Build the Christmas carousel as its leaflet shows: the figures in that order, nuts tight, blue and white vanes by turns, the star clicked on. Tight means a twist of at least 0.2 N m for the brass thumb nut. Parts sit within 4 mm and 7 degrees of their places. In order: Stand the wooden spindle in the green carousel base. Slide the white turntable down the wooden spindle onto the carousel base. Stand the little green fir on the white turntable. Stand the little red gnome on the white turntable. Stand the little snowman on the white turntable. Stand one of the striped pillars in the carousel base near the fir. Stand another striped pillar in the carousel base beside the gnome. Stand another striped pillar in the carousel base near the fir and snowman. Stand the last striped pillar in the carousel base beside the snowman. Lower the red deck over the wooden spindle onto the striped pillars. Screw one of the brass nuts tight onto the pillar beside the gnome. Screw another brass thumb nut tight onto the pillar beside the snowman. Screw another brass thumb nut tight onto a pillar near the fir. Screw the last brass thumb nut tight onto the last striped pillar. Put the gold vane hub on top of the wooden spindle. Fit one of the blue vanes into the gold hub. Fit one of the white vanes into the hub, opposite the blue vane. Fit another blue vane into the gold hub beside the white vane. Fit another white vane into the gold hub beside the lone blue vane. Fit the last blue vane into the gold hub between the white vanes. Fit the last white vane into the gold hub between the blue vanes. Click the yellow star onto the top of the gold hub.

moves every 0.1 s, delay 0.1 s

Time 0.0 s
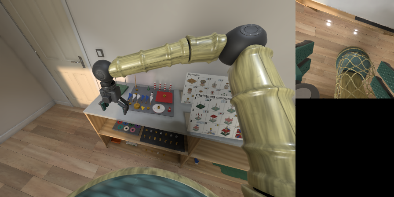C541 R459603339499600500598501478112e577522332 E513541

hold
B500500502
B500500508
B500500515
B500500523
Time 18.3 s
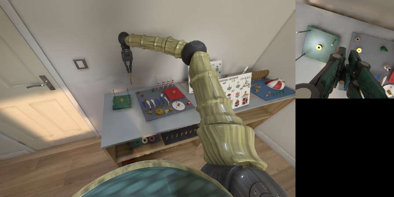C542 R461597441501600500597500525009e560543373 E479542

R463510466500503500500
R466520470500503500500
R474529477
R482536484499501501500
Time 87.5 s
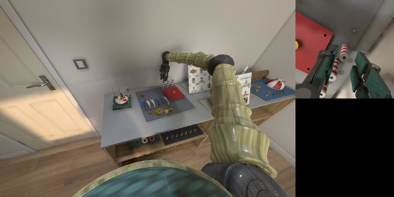C542 R546638475500600500447500585036e598558369 E479542

R499520500
R500525499
R500523500501500500500
R500518499
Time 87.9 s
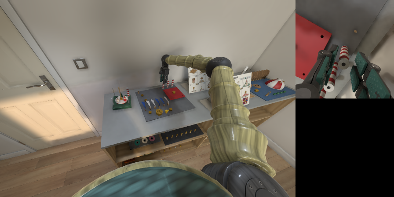C542 R546647475500600500447500585036e597561370 E479542

R499511499
R499504499
R499501499
hold
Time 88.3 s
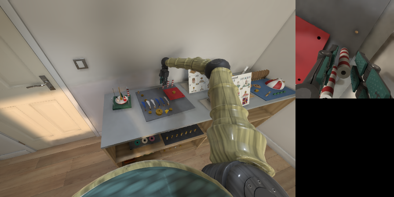C542 R546652475500600500447500585036e597563370 E479542

R499499500500500500475
hold
hold
hold
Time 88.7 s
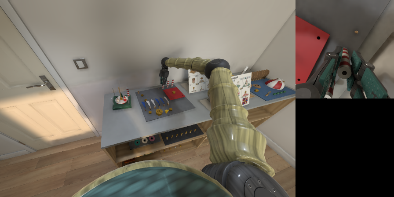C542 R546652475500600500447500585016e597563370 E479542

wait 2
R500499499500500500494
hold
R500496500
R499485500e502496499
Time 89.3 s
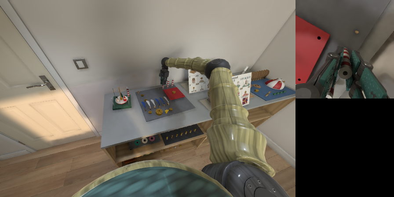C542 R546652475500600500447500585016e597563370 E479542

R497473498e505492497
R490466491e505483496
R480466483500499500500e506481495
R470471476500498500500
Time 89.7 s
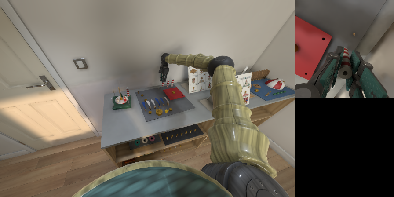C542 R541638471500600501447499585016e600557368 E479542

R464478471499498500500
R461482469499498500500
R460485467499498500500
R460486466499498500500
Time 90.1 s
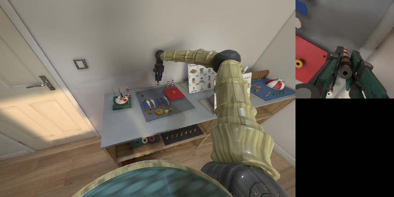C542 R527631460500600501445499583016e601552367 E479542

R459486467499498500500
R459487467499498500500
R459488467500498501500
R459488467500498501500
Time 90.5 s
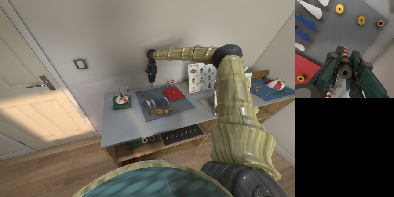C542 R510625445500600501442500582016e598545366 E479542

R459487467499498500500
R459487467499498500500e485491502
R459488467499498500500e483492503
R461488467500498500500e483490502
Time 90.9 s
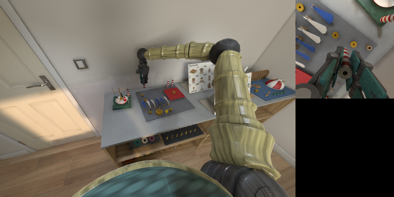C542 R492620431500600501440500580016e593540367 E479542

R460487467500498500500
R459488467500498500500
R459489467499497501500
R461492468
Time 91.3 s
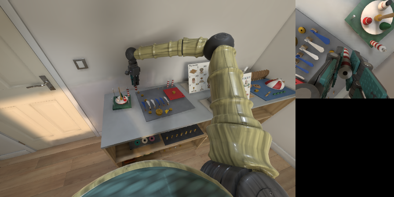C542 R475615416500600501437499578016e583535368 E479542

R464494470500498500500
R469499475
R475505480500499500500
R485509488
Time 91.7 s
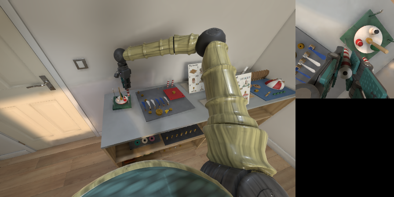C542 R460613404500600501435500576016e573531368 E479542

R494510495e498507503
R499506499
hold
hold
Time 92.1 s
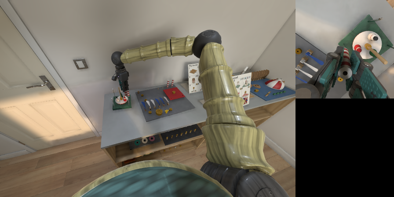C542 R457617402500600500435500576016e570532369 E479542

hold
R503503501500500501500
R506505503
R506505503501500502500
